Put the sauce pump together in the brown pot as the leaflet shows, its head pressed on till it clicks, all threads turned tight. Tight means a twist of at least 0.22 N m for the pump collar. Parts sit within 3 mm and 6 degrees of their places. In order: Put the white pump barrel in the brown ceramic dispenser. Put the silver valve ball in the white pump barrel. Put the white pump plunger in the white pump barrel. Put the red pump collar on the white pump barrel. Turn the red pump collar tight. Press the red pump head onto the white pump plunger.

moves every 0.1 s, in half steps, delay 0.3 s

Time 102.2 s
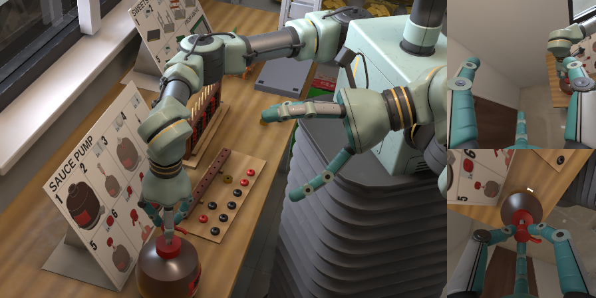C539 R480715456501600503594500465022t500482646i517510645m483510645e495661523 L524631418407537497500507600142t500582647i571459647m429459647e602645365

Rt500518490i477487485m523487485
Rt500520489i474485483m526485483
R503492504t500521488i473484482m527485482
R503506504
R503518504
R503520504
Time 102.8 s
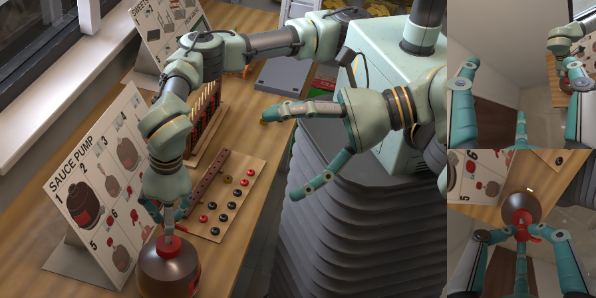C539 R481714456501600503594500465022t500482646i517510646m483510646e494659524 L525631418407537497500507600142t500582647i571459647m429459647e602644365

hold
hold
hold
hold
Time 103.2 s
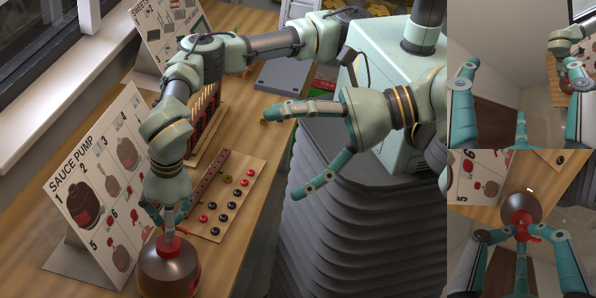C539 R481716456501600503594500465022t500483646i517510646m483510646e494661524 L525631419407537497500507600142t500582647i571459647m429459647e602644365

Rt500516492i479488487m521487487
Rt500506498i492496497m508495497
Rt500499500i501500500m499500500
Rt500498500i502501500m498501500
Rt500497500i502501500m498502500
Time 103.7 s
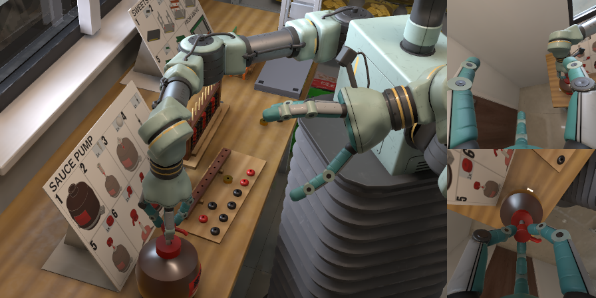C539 R481717456501600503594500465022t500482646i517510646m482510646e495661524 L525631419407537497500507600142t500582647i571459647m429459647e602644365

Rt500496500i503502500m497502500
Rt500491500i507504500m493504500
Ri505503500m495503500
Ri504502500m496502500
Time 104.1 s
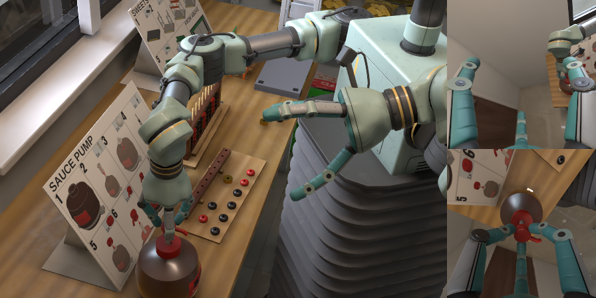C539 R481717456501600503594500465029t500479646i520511646m480512646e495661524 L525631419407537497500507600142t500582647i571459647m429459647e602644365

hold
hold
R501486504
R503472504
R503452506498500502500e499478496
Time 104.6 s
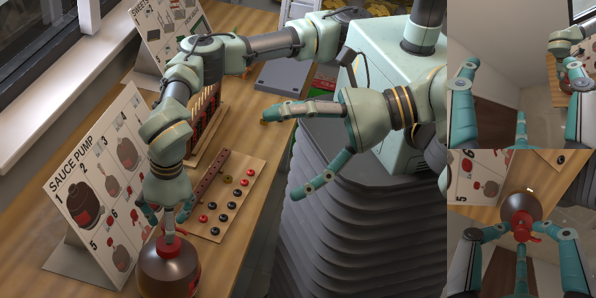C539 R481717456501600503594500465043t500471646i526515646m474515646e495661524 L525631419407537497500507600142t500582647i571459647m429459647e602644365

R507440507496500503500
R515428516491500508500
R523426526484500513500
R533426537479500520500
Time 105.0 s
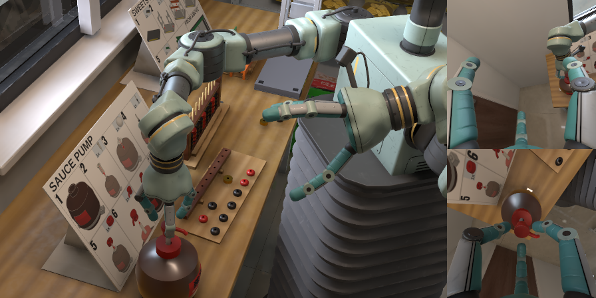C539 R481712456501600502594500465043t500471646i526515646m474515646e494659524 L525631419407537497500507600142t500582647i571459647m429459647e602644365

R538428542474500523500
R540438542474500523500
R535450537477500520500
R525470524486500513500
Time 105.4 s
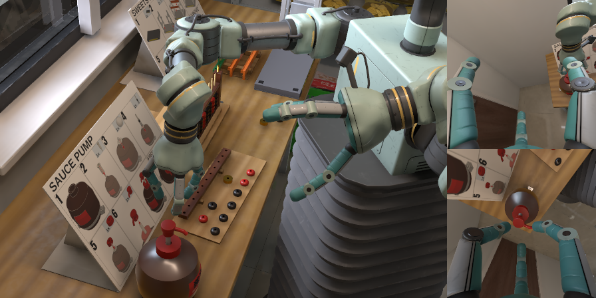C539 R484700460492599493593505465043t500471646i526515646m474515646e492654532 L525631419407537497500507600142t500582647i571459647m429459647e602644365

R512484512493500505500
hold
hold
hold
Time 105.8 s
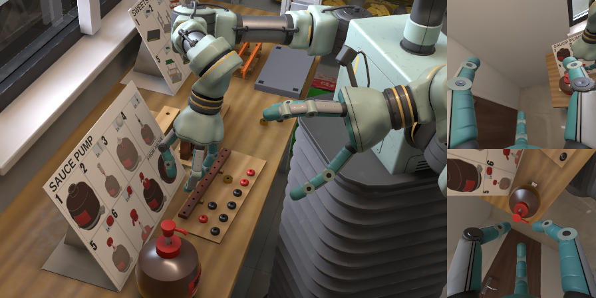C539 R489692465481596480592511464043t500471646i526515646m474515646e489653543 L525631419407537497500507600142t500582647i571459647m429459647e603644365

hold
hold
hold
hold
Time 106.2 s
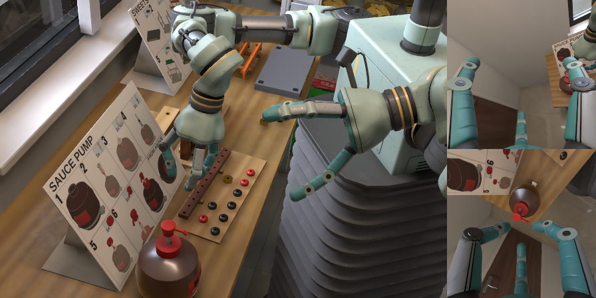C539 R489692465481596480592510463043t500471646i526515646m474515646e489653544 L525631418407537497500507600142t500582647i571459647m429459647e603644365

hold
hold
hold
hold
